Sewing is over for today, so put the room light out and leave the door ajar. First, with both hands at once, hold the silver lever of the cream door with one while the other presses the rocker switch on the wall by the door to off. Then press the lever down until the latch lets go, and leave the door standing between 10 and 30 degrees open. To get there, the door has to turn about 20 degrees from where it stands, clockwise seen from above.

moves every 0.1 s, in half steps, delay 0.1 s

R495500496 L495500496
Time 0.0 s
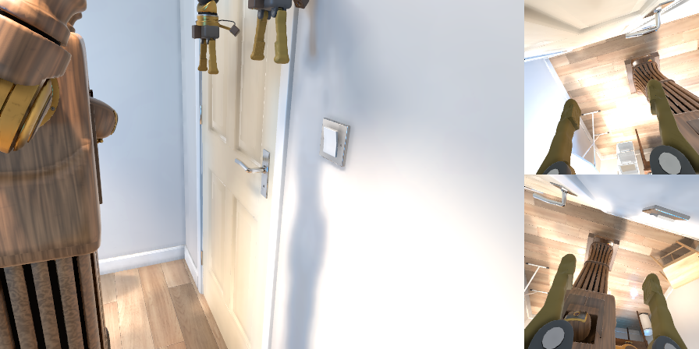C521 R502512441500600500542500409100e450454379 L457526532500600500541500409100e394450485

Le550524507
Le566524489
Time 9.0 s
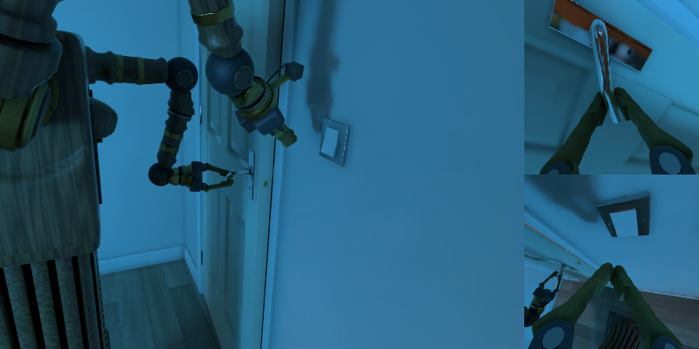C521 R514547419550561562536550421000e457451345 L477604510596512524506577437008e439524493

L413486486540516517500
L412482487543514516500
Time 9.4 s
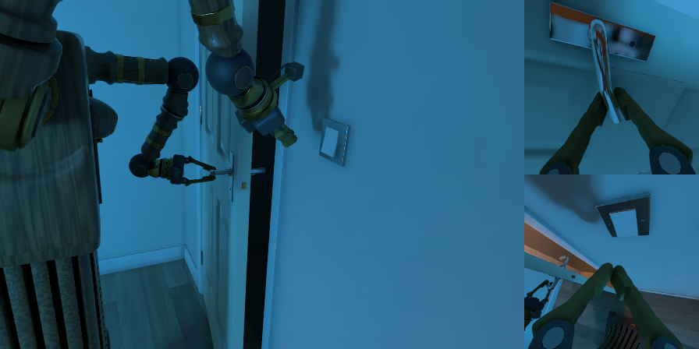C521 R514547419550561562536550421000e457451345 L463600509597515519494590456008e441524491

L422480492543514512500e470490557
L424484491537514510500e445478598
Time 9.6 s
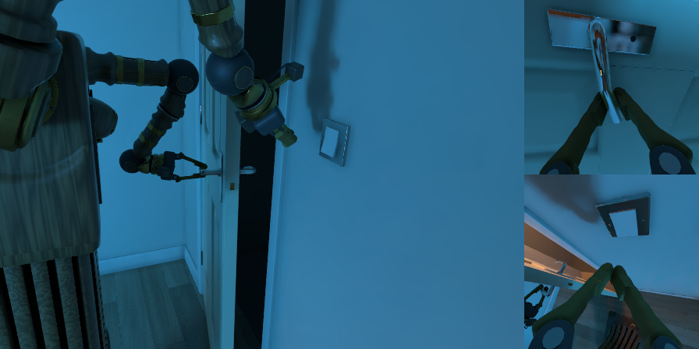C521 R514547419550561562536550421000e457451345 L456598508597518517489594467008e439524494

L429482492534514505500e430480608
L433484493527512500500e434486593
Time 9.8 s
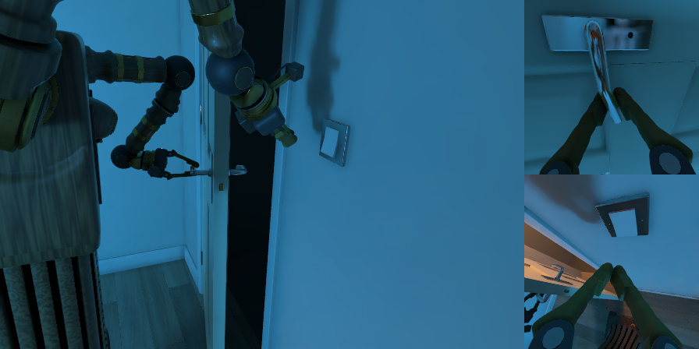C521 R514547419550561562536550421000e457451345 L450596508597519514485596476008e433522504

L438486494521510498500e441492573
R498500499 L445490494515510496500e450496558
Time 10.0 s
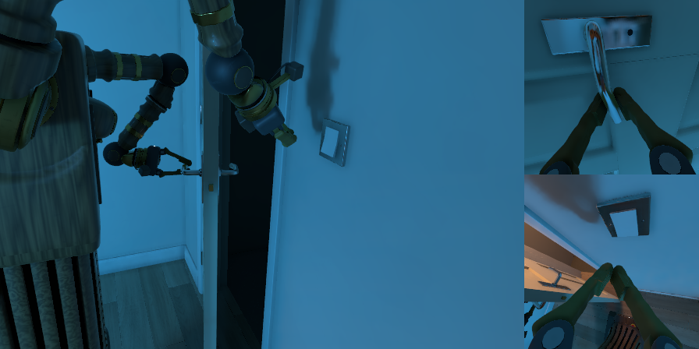C521 R514547419550561562536550421000e457451345 L445595507597519512483597481008e427522511

L452492494512508497500e457496545
L459492495510508497500e467496531
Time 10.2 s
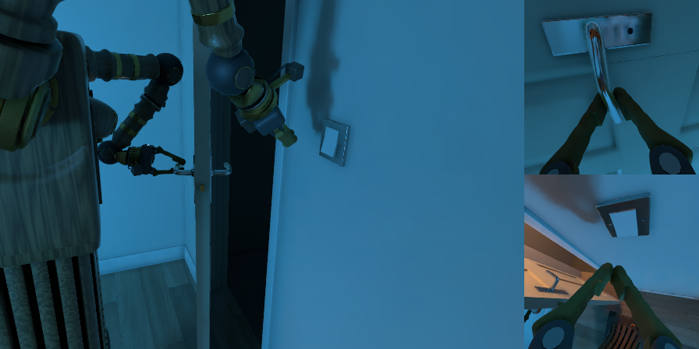C521 R514547419550561562536550421000e457451345 L441595507598519510483597484008e423522516

L466494495507506498500e475492524
L472494497e480492517
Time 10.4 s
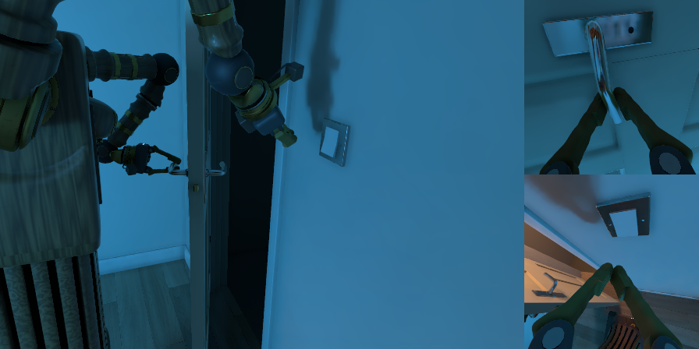C521 R514547419550561562536550421000e457451345 L439594507598519509483597486008e421523517

L480494497504504498500e482486514
L485494497e487482511
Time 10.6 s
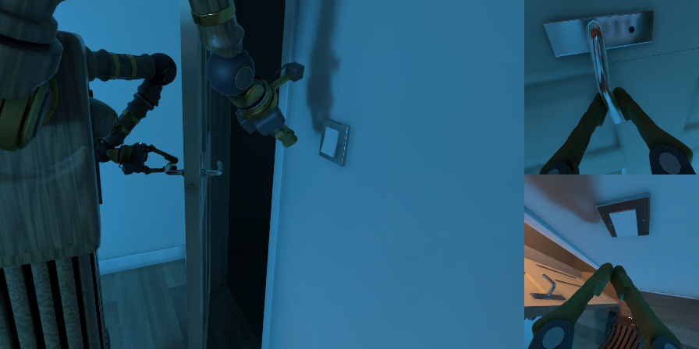C521 R514547419550561562536550421000e457451345 L436594507598518508483598487008e418523520

Le488482509
hold
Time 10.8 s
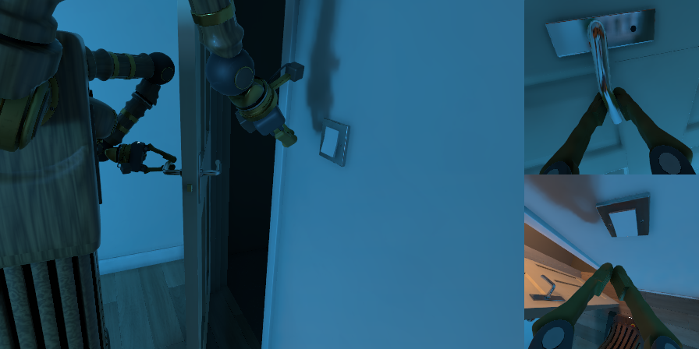C521 R514547419550561562536550421000e457451345 L436593507598518508483598488007e417522521

hold
hold
